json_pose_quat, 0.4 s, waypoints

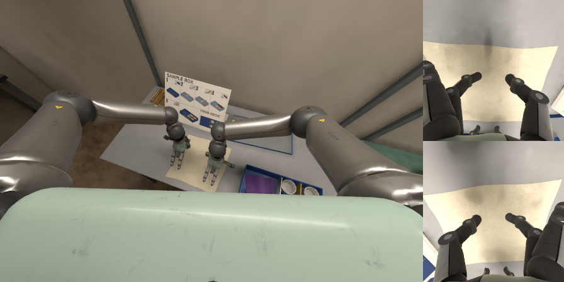R 378 -14 57, 0 1 -100, -93 37 0, 44, tips 0 -32 145, 23 103 129, 0 30 147, -23 102 129. L 458 170 58, 1 -1 -100, 93 -38 1, 43, tips 0 31 145, 23 -101 130, 0 -30 147, -23 -102 129. Base. Camera 120 2 824, 47 1 -88, 3 -100 0
{"right": {"position": [0.378, -0.014, 0.057], "rotation": [0.004, -0.559, 0.829, 0.002], "gripper": 0.044, "thumb": [0.000, -0.032, 0.145], "index": [0.023, 0.103, 0.129], "middle": [0.000, 0.030, 0.147], "ring": [-0.023, 0.102, 0.129]}, "left": {"position": [0.458, 0.170, 0.058], "rotation": [0.005, 0.830, 0.558, 0.000], "gripper": 0.043, "thumb": [0.000, 0.031, 0.145], "index": [0.023, -0.101, 0.130], "middle": [0.000, -0.030, 0.147], "ring": [-0.023, -0.102, 0.129]}, "base": [0.000, 0.000, 0.000]}

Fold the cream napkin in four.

{"right": {"position": [0.378, -0.019, 0.019], "rotation": [0.004, -0.553, 0.833, 0.002], "index": [0.023, 0.102, 0.129], "ring": [-0.023, 0.103, 0.129]}, "left": {"position": [0.452, 0.177, 0.020], "rotation": [0.006, 0.828, 0.561, 0.000], "index": [0.023, -0.102, 0.130]}}
